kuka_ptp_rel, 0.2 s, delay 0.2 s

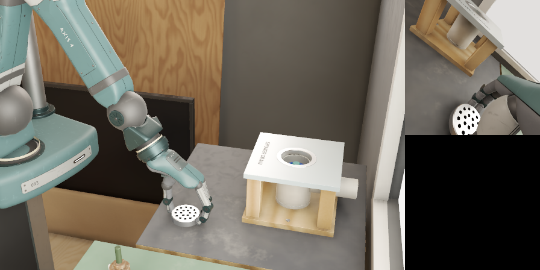R joints -8 8 138 -3 0, 483 78 17, 0 0 -100, 99 14 0, 52, tips 16 13 124, 21 80 125, 4 80 125. Torso joints 485. Camera 997 -630 645, -49 74 -46, 83 55 0

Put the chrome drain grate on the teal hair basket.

PTP_REL {A1 -0.39, A2 -3.97, A3 -2.85, A4 6.94, A5 -0.09}
GRIP(37.2)
